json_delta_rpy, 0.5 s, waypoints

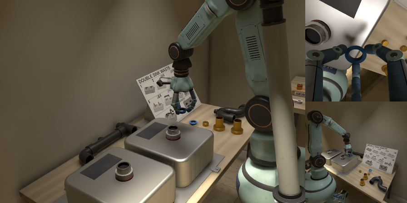R 303 -135 208, 0 -2 -100, -29 -96 2, 39, tips 0 -29 147, 24 13 146, -23 13 146. Base. Camera -51 947 725, 38 -84 -39, -92 -39 -5

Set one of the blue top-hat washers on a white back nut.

{"arm": {"position": {"x": 3.3, "y": 98.5, "z": -2.0}, "rotation": {"roll": 0.7, "pitch": 0.1, "yaw": 0.0}, "grip": 0.17, "thumb": {"thumb_x": 0.0, "thumb_y": 2.6, "thumb_z": -0.9}, "index": {"index_x": -3.6, "index_y": -2.3, "index_z": -1.1}, "middle": {"middle_x": 4.2, "middle_y": -2.1, "middle_z": -1.0}}, "base": {"forward": -0.1, "left": 0.0, "turn_left": 0.0}}
